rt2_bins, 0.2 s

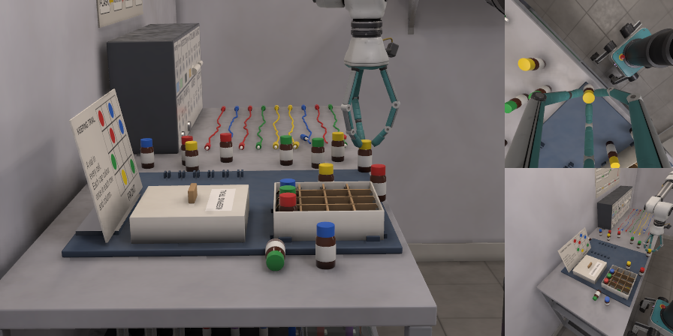R 336 -133 76, 0 0 -100, -32 95 0, 26, tips 0 -20 199, 16 9 200, -17 10 199. Base. Camera 411 1347 403, 10 -96 -25, -100 -9 -2

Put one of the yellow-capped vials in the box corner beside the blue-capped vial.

0 128 129 127 128 128 128 228 128 129 128 126 127 128 129 127 128 128 128 128
